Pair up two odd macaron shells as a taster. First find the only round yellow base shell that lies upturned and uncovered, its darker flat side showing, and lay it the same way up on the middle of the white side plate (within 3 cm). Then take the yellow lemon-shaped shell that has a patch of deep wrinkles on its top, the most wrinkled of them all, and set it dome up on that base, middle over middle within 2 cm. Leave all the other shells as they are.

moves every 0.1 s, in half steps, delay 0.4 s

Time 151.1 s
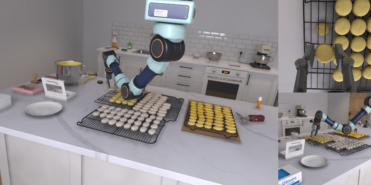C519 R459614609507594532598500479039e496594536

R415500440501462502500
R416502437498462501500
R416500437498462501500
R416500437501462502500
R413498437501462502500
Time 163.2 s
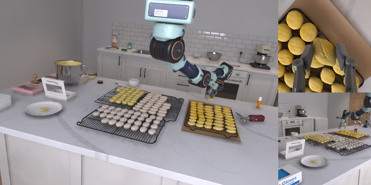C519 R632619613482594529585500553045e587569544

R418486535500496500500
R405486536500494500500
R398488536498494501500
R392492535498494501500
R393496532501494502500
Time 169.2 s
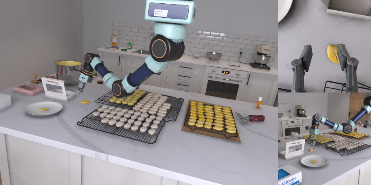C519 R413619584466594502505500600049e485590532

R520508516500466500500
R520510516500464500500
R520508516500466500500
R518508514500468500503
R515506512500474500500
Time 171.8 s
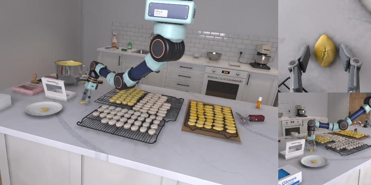C519 R420635590471594482447500585057e486583543

hold
R500498500
R500482500
R500462500
R498450501
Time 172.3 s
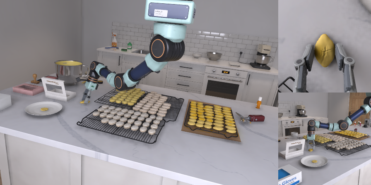C519 R420635590471594482448500585041e486583542

R500448500
R500464500
hold
hold
hold
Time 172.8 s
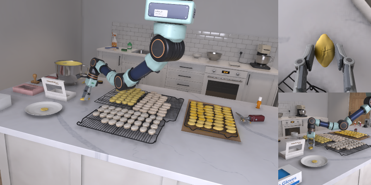C519 R420628590471594482448500585040e486583543

R488498489500510500500
R474494474500520500500
R464492461500526500500
R461492456498532501500
R458492453498536501500
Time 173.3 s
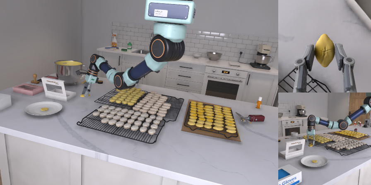C519 R420624590471594483448500586040e485582543

R456492452500536500500
R455490455500534500500
R457490454500536500500
R458490453498536501500
R456490452499536503500
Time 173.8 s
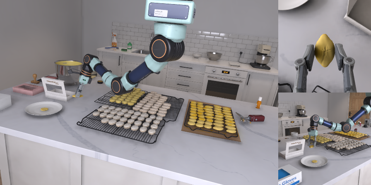C519 R409621579467594491475500597040e483587535

R456490452501536502500
R456490452500536500500
R456490452500536500500
R457490454500536500500
R458490453501534502500
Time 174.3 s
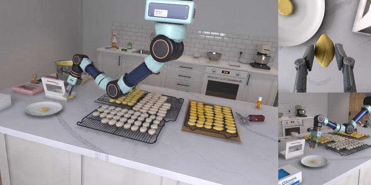C519 R397619567465594503508500600040e478589526

R461490456501532502500
R469492465498526501500
R474494474498520501500
R487498487500512500500
hold
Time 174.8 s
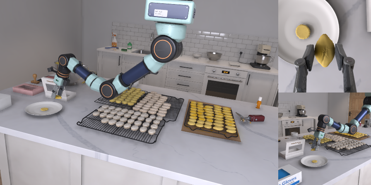C519 R386616554468594515540500591040e471587517

hold
R500500500
hold
R491506494
R473518484
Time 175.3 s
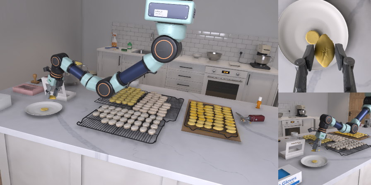C519 R381615550470594518552500585040e467584514

R460536478
R461554480
R473558487
R483550492501500502500
R492534498
R497522502
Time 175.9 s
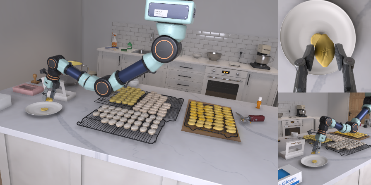C519 R376620547470594518552500586040e464582512

R498512501
hold
hold
hold
R500500500500500500522
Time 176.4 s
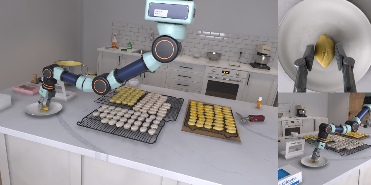C519 R372631545470594518552500585040e462579511

hold
hold
hold
hold
hold
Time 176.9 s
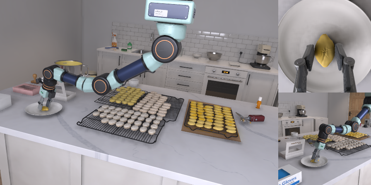C519 R372632545470593518552500585042e462580511

R503492501
R506476498
R512458493500500500506
R519444488
R527440483499500498512
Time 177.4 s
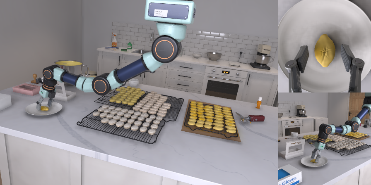C519 R372631545470593518552500585062e462580511

R535440480
R536448478499500498507
R530460481
R520476487
R510488494
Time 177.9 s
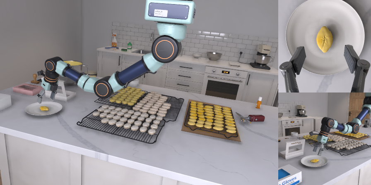C519 R377618542469593518552501585075e465583510

hold
hold
hold
hold
hold
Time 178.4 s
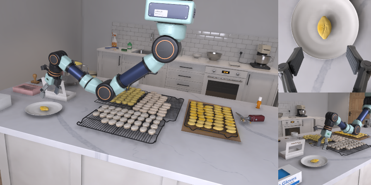C519 R382610539469593518552501585080e467587508

hold
hold
hold
hold
hold
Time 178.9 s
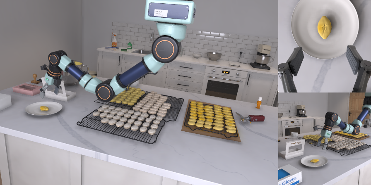C519 R382610539470594518552500585080e467586508

hold
hold
hold
hold
hold
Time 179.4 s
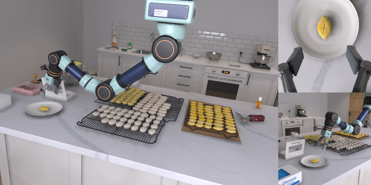C519 R382610539470594518552500585080e467586508

done
